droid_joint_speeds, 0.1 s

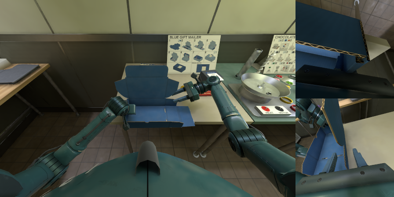R joints 41 21 -14 60 89 -95 97, 546 -156 79, -4 89 -45, 100 4 -1, 50. L joints 25 21 -42 110 11 -91 46, 486 116 20, 51 1 -86, -2 100 0, 9. Torso joints 406. Base. Head 0 46. Camera 110 -1 515, 70 0 -72, 0 -100 0

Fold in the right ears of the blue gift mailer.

[-0.25, 0.31, -0.16, 0.97, -0.55, 0.30, 0.40, 0.55, 0.00, 0.00, 0.00, 0.00, 0.00, 0.00, 0.00, 1.00, 0.000, 0.000, 0.000, 0.00, 0.00, 0.00]
